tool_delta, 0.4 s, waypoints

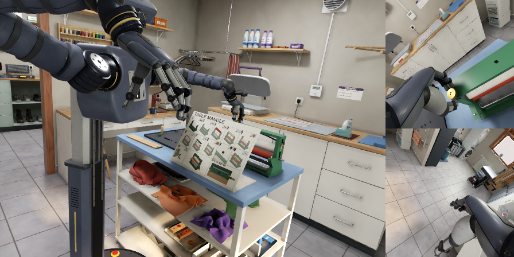R -64 83 463, 0 100 0, 96 0 -27, 96, tips 15 -12 123, 21 106 124, 4 106 125, -13 107 122, -28 104 102. L 280 270 1363, 1 100 1, -72 1 -69, 29, tips 15 -25 124, 24 -69 125, 6 -69 125, -10 -40 66, -21 -39 60. Base. Camera 499, 2 24 97, 100 -10 0

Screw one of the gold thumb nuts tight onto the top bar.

R500500500t500500500 L500500500500500500488t500495500i500506500m500506500r500500499l500500500 B500500500
